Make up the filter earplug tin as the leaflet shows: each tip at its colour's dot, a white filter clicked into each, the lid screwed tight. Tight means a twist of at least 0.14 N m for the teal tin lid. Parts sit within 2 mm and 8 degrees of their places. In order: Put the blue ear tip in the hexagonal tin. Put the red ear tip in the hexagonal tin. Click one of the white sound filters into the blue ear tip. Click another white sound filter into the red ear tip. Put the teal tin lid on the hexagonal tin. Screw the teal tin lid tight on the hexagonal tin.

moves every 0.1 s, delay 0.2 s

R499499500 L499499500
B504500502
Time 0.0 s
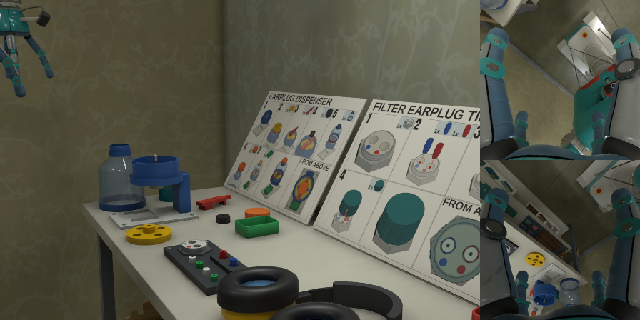C510 R401508439501600500453500588126t500427623i572500623m500572623r428500623e379490379 L381503525500600500547500412126t500573623i573500623m500427623r427500623e317475548

B514500507
B527500514
B539501521
B549501527
B557502530
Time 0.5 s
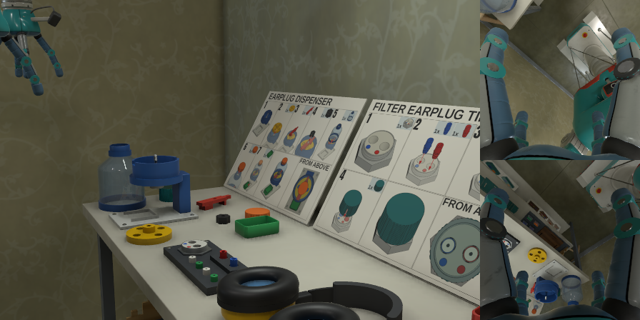C510 R408508445501600500451500587126t500427623i572500623m500572623r428500623e385490383 L387502531501600500549500413126t500573623i573500623m500427623r427500623e322475551

B562503529
B561503526
B558504522
B552504516
B543505507
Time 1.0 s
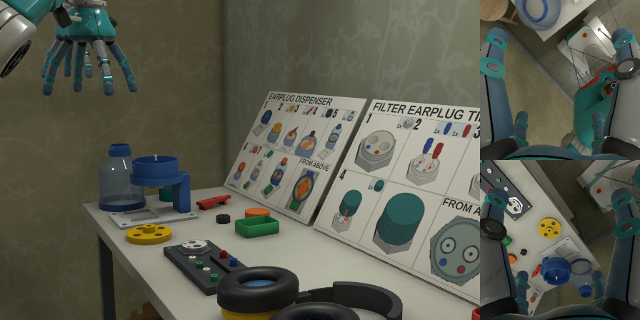C510 R439508475500600500441500580126t500427623i572500623m500572623r428500623e422490410 L407503558500600500559500420126t500573623i573500623m500427623r427500623e339475569

B531506500
B516506489
hold
hold
hold
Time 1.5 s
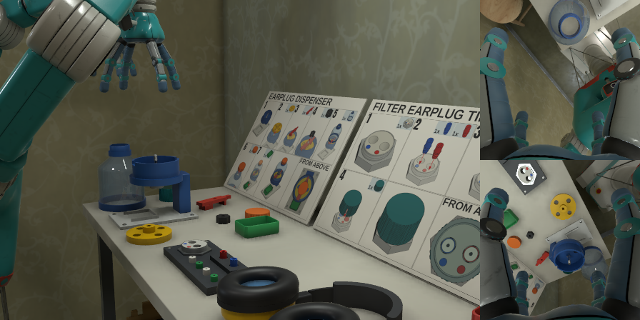C510 R453508490500600500437501578126t500427623i572500623m500572623r428500623e443490428 L418503571500600500563500422126t500573623i573500623m500427623r427500623e350475581

R501499501
hold
hold
L499498499
hold
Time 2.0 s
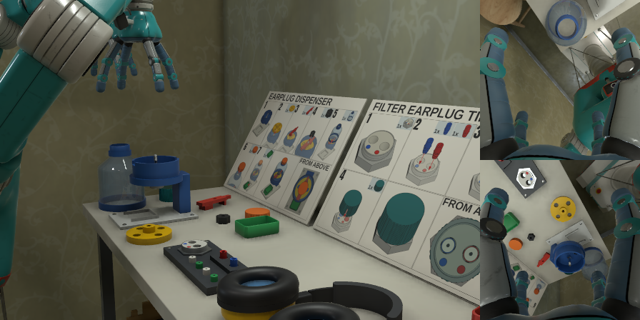C510 R453508489501600500438500578126t500427623i572500623m500572623r428500623e442490426 L418503570500600500562500422126t500573623i573500623m500427623r427500623e351475581

hold
R500500499t500501500i499500500m500499500r501500500 B500500500
R505507495500496500500t500509500i491500500m500491500r509500500
R510516490500492500500t500512500i488500500m500488500r512500500
R517523485500491500500t500511500i489500500m500489500r511500500e509523486
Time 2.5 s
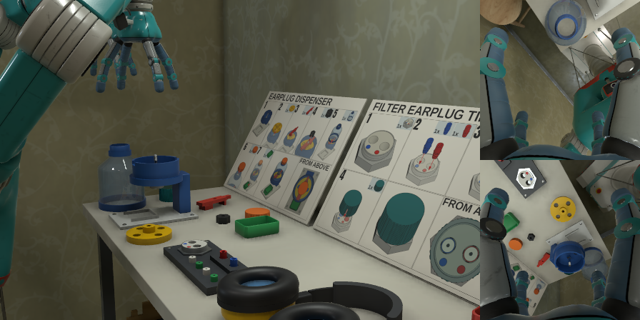C510 R453508488501600500437501578126t500428623i572500623m500572623r428500623e442490426 L418503570500600500562500422126t500573623i573500623m500427623r427500623e351475581

R522527481500491500500t500508499i490500499m500490499r510500499e510528484
R527530477500491500500t500506500i489500500m500489500r511500500
R530532474500491500500t500505500i489500500m500489500r511500500
R531532474500491500500t500505500i488500500m500488500r512500500
R532532474500491500500t500507500i489500500m500489500r511500500
